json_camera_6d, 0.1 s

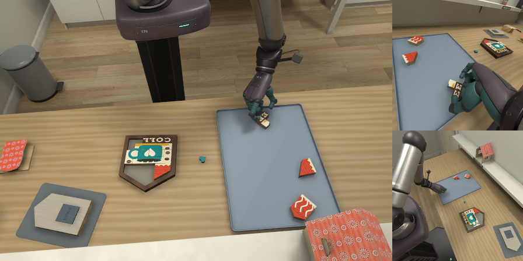R 226 -52 879, 33 75 57, -72 59 -36, 31, tips 16 15 108, 16 79 108, 6 43 74, -10 40 66, -21 39 59. Base. Camera 750, -4 -55 -83
{"arm": {"position": [0.226, -0.052, 0.879], "rotation": [0.604, 0.294, -0.741, -0.725, 0.589, -0.357], "gripper": 0.031, "thumb": [0.016, 0.015, 0.108], "index": [0.016, 0.079, 0.108], "middle": [0.006, 0.043, 0.074], "ring": [-0.010, 0.040, 0.066], "little": [-0.021, 0.039, 0.059]}, "base": [0.000, 0.000, 0.000]}

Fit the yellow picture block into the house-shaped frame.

{"arm": {"position": [0.226, -0.050, 0.882], "rotation": [0.604, 0.294, -0.741, -0.725, 0.589, -0.357], "gripper": 0.032, "thumb": [0.016, 0.015, 0.108], "index": [0.016, 0.079, 0.108], "middle": [0.006, 0.043, 0.073], "ring": [-0.010, 0.040, 0.066], "little": [-0.021, 0.039, 0.059]}, "base": [0.000, 0.000, 0.000]}
